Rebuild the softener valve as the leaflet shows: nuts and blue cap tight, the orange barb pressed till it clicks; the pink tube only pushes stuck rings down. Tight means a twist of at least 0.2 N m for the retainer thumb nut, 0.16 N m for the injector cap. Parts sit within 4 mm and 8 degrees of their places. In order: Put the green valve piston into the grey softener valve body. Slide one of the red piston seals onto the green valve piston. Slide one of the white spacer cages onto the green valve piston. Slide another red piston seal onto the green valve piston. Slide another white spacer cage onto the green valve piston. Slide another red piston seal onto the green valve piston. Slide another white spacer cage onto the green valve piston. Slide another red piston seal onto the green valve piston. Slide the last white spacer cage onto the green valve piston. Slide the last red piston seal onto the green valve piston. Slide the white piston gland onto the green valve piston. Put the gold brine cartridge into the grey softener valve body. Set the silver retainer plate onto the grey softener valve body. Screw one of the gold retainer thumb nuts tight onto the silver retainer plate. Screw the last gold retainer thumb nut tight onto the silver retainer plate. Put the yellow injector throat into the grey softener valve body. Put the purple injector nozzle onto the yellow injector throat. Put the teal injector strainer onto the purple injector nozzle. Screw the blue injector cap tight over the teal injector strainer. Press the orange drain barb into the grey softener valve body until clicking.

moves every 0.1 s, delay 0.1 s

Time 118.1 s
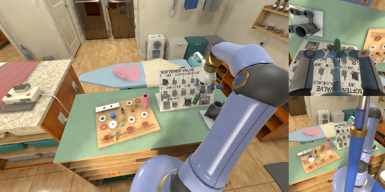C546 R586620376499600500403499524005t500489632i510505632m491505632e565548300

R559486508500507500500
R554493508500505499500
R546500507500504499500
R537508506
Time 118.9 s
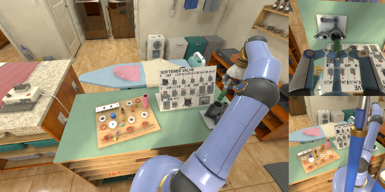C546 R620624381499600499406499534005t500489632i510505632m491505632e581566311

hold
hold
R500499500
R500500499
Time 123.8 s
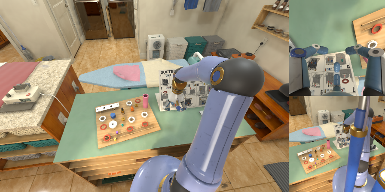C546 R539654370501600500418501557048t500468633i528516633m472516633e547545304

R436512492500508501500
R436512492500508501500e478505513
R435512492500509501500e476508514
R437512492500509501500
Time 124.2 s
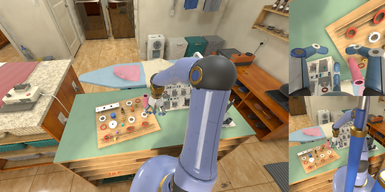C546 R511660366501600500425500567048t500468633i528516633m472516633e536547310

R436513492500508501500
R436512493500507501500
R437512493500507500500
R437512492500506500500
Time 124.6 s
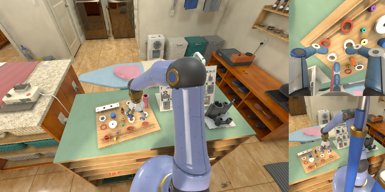C546 R483665363501600500434501575048t500468633i528516633m472516633e521552315

R435513492501505501500
R437513493501504501500
R437512493501504501500
R439513493
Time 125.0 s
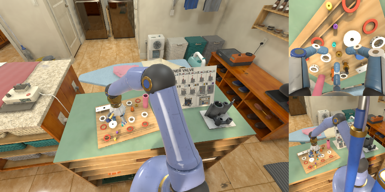C546 R455671359501600500440501580048t500468633i528516633m472516633e504562319

R444515493501502501500
R459518496
R476519498
R490513500
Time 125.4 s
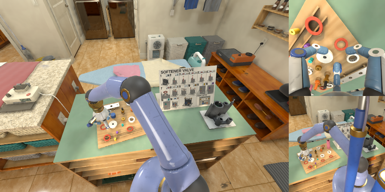C546 R434678357501600500442500582048t500468633i528516633m472516633e491573320

R497505500
hold
hold
R501499501
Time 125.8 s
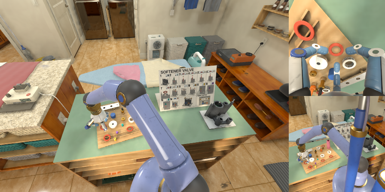C546 R432680356500600500442500582048t500468633i528516633m472516633e490573320

hold
hold
R501499501
hold
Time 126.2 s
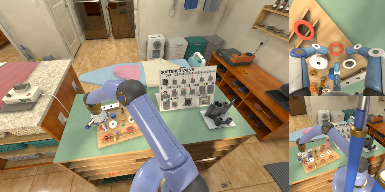C546 R433680357500600501442500582048t500468633i528516633m472516633e491573320

hold
hold
R499506497499499500500
R499513495
R500513497
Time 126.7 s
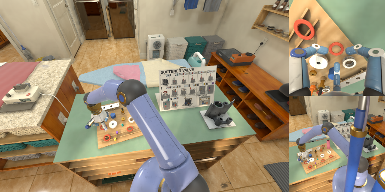C546 R432681357500600500442500581048t500468633i528516633m472516633e490574321

R501509499
hold
R500502500
hold
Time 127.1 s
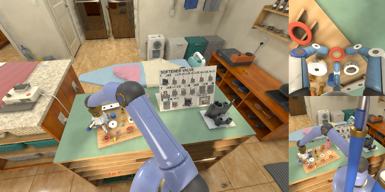C546 R432685356500600500441500581048t500468633i528516633m472516633e489576321

hold
Rt500502499i498498500m503499500
Rt500504499i496497500m505498500
hold
Rt500503500i496498500m504497500
Ri496498500m504497500
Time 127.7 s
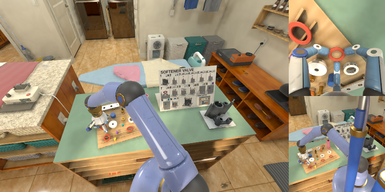C546 R432685356500600500441500581041t500471632i525514632m476514632e489576321

Rt500506500i496498500m504497500
Rt500501500i500501500m504498500
Ri499499499m501499499
Rt500501499i497498499m502499499
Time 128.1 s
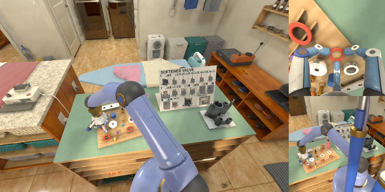C546 R432685356500600500441500581037t500473633i523514633m478513633e489576321

Ri497498499
R500499500
R500494500e504498501
R502487500
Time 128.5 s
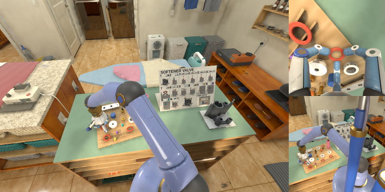C546 R432685356500600500441500581036t500473633i522513632m479513632e489576321

R509478501
R519471503m501499499
R535470505500501500500t500502499m502498499
R549473506500502500500
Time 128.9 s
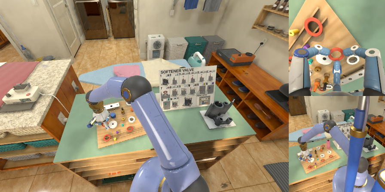C546 R441673357499600500442500581035t500473632i522513632m479512632e498566319

R559477507499504499500
R564482509499505499500
R566485509499505499500
R567487509500506499500i498499499
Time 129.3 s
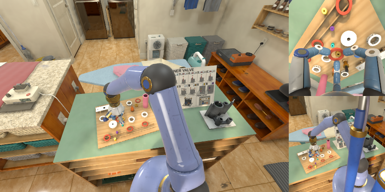C546 R467665360500600500447500585034t500474632i522513632m479512632e514554315

R567488508500507499500
R567488509499507500500
R566488509499507500500
R567489509499508499500
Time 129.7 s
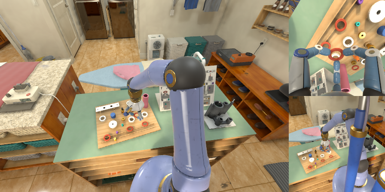C546 R496660364499600500456499590034t500474632i522513632m479512632e529547309

R566489508500509499500
R565488508500509499500e526493490
R565488508500509499500
R565489509500509499500
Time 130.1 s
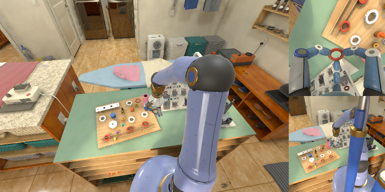C546 R524655368500600500468499595034t500474632i522513632m479512632e540544304

R566489509500508500500
R565488509500508500500
R565488509500508499500
R565489509500508499500
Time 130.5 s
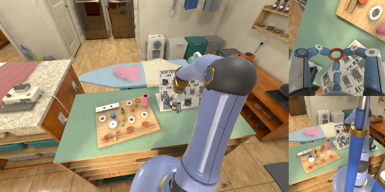C546 R549651371499600501478499598034t500474632i522513632m479512632e546544303

R565489509500508499500
R566489509500507499500
R565489509500506500500
R566489509500506500500i499498500
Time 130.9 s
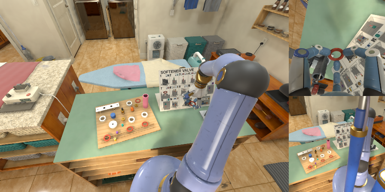C546 R581645375499600500490500600034t500474632i521513632m479512632e559548305

R567489509500505499500
R565491509500504499500
R561496508501503499500
R557502507
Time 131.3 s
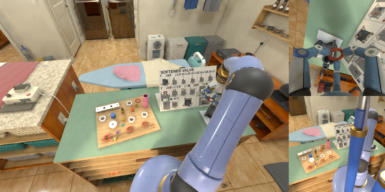C546 R606641378499600500496500600034t500474632i522512633m479512632e568555309

R540511505
R521518504
R508514502
hold
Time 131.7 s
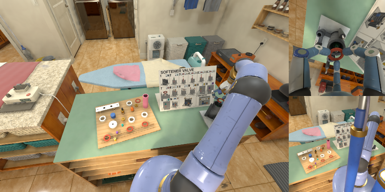C546 R621647380499600500497500600034t500474632i522512633m479512632e577566314

hold
hold
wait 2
R499500500
Ri498500499
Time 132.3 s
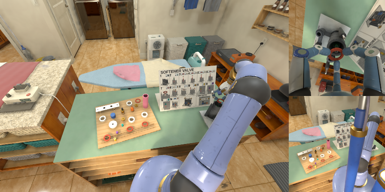C546 R621647380500600501497499600034t500474632i522512633m479512632e577566314

hold
hold
R499509500
R499517500501500500500
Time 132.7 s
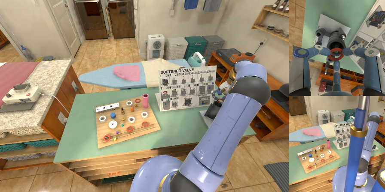C546 R621647380500600501497499600034t500474632i522512632m479512632e577566314

R500516500
R500511500
R500508500
R500507500
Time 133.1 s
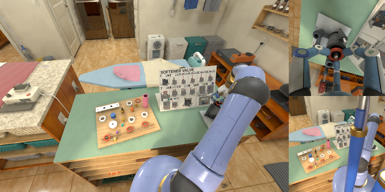C546 R621653380500600501497499600034t500474632i521512632m479512632e578567315

hold
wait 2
R500501500t500501500m501499499
Ri499500500m501500500
Rt500499500i501500500m499500500
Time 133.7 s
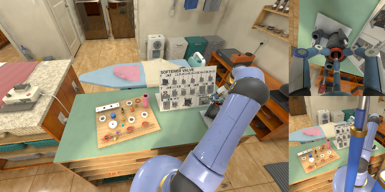C546 R621655380500600502497498600034t500474632i521512632m479512632e578567315

Rt500498500i501501500m499501500
Rt500497500i502501500m498501500
Rt500497500i503502500m497502500
Rt500494501i507504501m493504501
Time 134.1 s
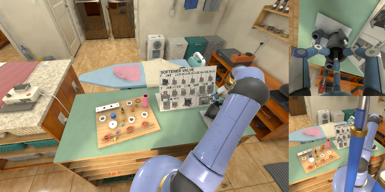C546 R621655380500600502497498600038t500472632i523513632m477513632e578567315

Rt500494502i508504502m492504502
Rt500494503i508504503m492504503
Rt500495503m494504503
R500500500
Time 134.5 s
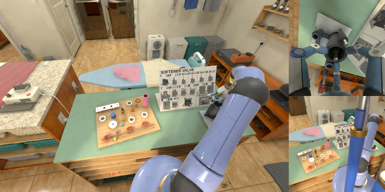C546 R621654381500600502497498600052t500466633i531517634m471516633e578567315

R500488500i499500500e501497496
R498476500t500498502i498499499m500501500e498492493
R487473499t500502500i497499499m502499499e491485492
R472479499t500503499m503498499
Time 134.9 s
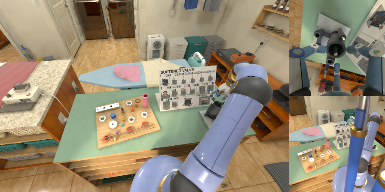C546 R618647380500600502497498600055t500464635i530517634m469518634e576564313

R455489499
R442498498500499500500t500502499
R436504497
R435507497499498500500
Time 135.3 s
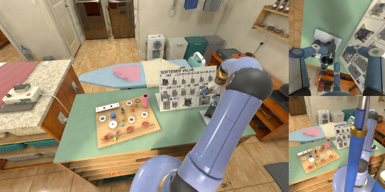C546 R596645379501600502496498600051t500467634i529517634m471517634e565553309

R435509497499497500500
R435509497499497501500
R434509496499497501500
R434509496500497501500
